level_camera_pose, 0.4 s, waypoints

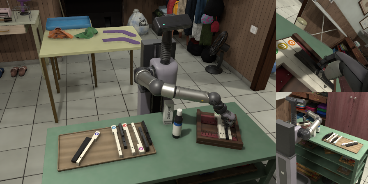R 503 874 1006, 4 100 7, 97 -3 -24, 8, tips 13 28 104, 20 48 106, 5 49 105, -8 36 47. Base. Camera 945, 1 55 83, 100 -2 0
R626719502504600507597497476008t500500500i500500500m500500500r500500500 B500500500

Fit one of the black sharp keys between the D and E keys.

R626721502503600501597497477000t502514495i498490496m499493497r500499500
